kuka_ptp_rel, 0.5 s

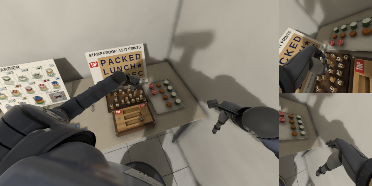R joints 52 45 -59 133 35 -98 69, 458 -146 261, 0 0 -100, 100 0 0, 96, tips 15 -12 123, 21 106 124, 4 106 125, -13 107 122, -28 104 102. L joints 10 42 -17 109 28 -66 25, 526 301 122, 4 0 -100, -100 5 -4, 4, tips 15 -34 124, 15 -62 125, 7 -44 65, -10 -40 58, -21 -40 52. Torso joints 785. Base. Head 29 52. Camera 115 37 709, 53 30 -79, 49 -87 0

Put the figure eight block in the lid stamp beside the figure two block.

L: PTP_REL {A1 1.74, A2 12.35, A3 -7.75, A4 -1.37, A5 40.94, A6 11.02, A7 -48.92}
L: GRIP(0.0)
L: SET_middle({middle_x 0.1, middle_y -1.1, middle_z -2.3})
L: SET_ring({ring_x -0.9, ring_y -0.7, ring_z -0.7})
